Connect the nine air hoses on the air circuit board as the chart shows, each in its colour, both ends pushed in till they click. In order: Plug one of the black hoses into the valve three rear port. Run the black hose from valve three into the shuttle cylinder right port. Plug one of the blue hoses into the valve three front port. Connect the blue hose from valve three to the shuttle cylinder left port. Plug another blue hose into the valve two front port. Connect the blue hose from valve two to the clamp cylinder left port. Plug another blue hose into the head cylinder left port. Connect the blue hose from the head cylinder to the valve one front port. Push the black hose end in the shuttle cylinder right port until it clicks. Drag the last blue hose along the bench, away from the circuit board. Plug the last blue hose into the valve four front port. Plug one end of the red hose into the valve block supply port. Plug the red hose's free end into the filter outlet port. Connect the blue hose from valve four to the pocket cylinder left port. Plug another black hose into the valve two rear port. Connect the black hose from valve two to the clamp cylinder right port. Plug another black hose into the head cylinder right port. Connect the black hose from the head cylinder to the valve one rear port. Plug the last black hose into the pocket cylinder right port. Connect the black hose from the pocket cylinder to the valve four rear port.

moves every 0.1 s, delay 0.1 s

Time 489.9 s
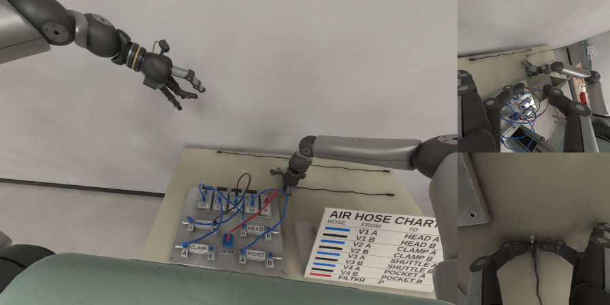C549 R570675346501600506511494599017t500482629i523598633m500517630r477602630e613560298 L475557360578561514560433456030t500524645i523400631m500477647r477399630e374519283 E506549

Rt500503500m500495500
Rt500503500m500495500
Rt500501498i500504497m500496497
Rt500507494i500501499m500487491r500498502
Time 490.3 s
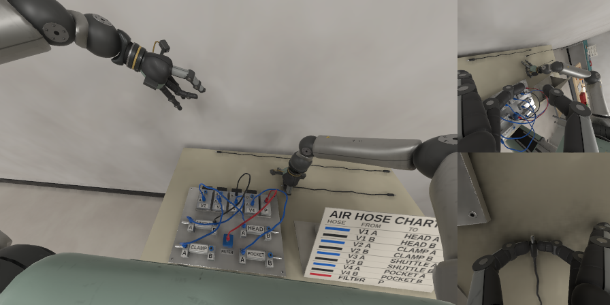C549 R570675346501600507511493599009t500485629i523598633m500512631r477602630e613560298 L475558360578561514560433456030t500524645i523400631m500477647r477399630e374519283 E506549

Rt500512491i500498502m500479485r500494505
Rt500514491i500493505m500479485r500492507
Rt500514492m500478486r500492506
Rt500514492i500494505r500494505
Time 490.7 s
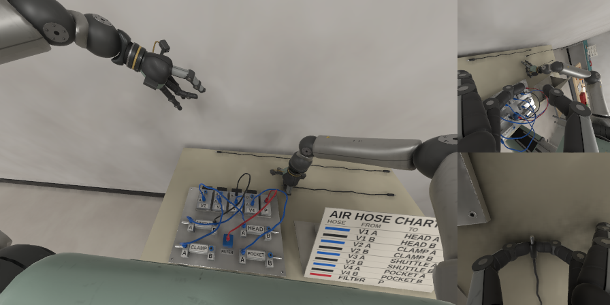C549 R570675346501600506511493599006t500486627i523597634m500510629r477597634e613560298 L475558360578561514560433456030t500524645i523400631m500477647r477399630e374519283 E506549

R500498499i500493504m500478485r500493505
R500496499i500493504r500493504
R500490499i500493504r500495503
R500484498i500493504r500497502
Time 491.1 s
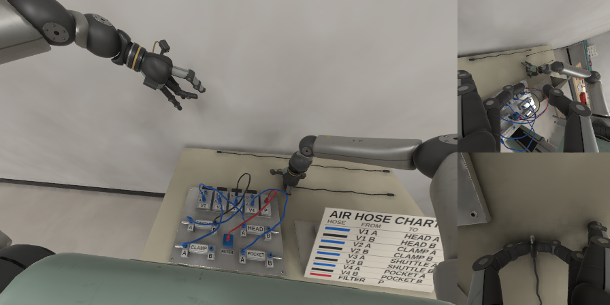C549 R570674346501600507511493599005t500487628i523589639m500510630r477589640e613559298 L475558360578561514560433456030t500524645i523400631m500477647r477399630e374519283 E506549

R500475499i500493504r500495503
R500468499501499501500i500493503r500496502
R498467500501494501500i500495502r500498501
R496470500501488501500r500499500
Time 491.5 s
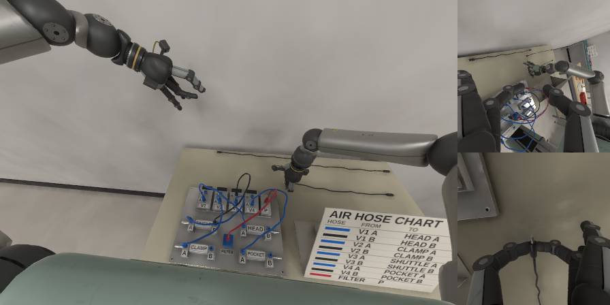C549 R570664346500600507511493599005t500487628i523581644m500510630r477584643e616554296 L475558360578561514560433456030t500524645i523400631m500477647r477399630e374519283 E506549

R492475502502481502500m500478484r500498501
R491481503504476502500e503486497
R490485503504474502500i500499501r500497501
R489485503505473502500
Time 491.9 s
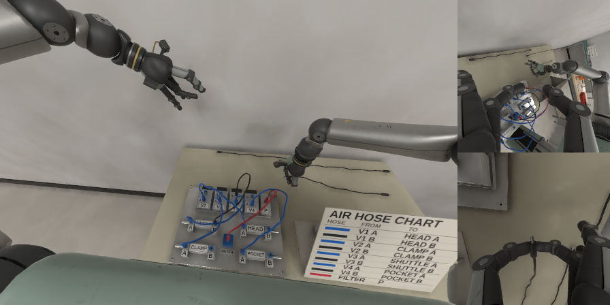C549 R567654347496599511484489598005t500487628i523579645m500510630r477582644e618548294 L475558360578561514560433456030t500524645i523400631m500477647r477399630e374519283 E506549

R490486502505473502500
R490486502506473502500r500498501
R490486502507473502500e504491495
R489486503507473501500
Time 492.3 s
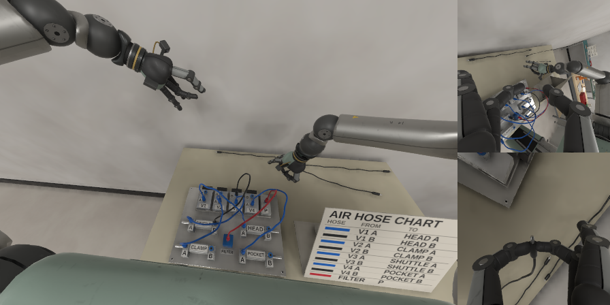C549 R563648349488598515447481583005t500487628i523578645m500510630r477579644e620545292 L475558360578561514560433456030t500524645i523400631m500477647r477399630e374519283 E506549

R489486503508473500500
R490486503509473500500
R490487502509474500500
R490487502509474500500e500492498
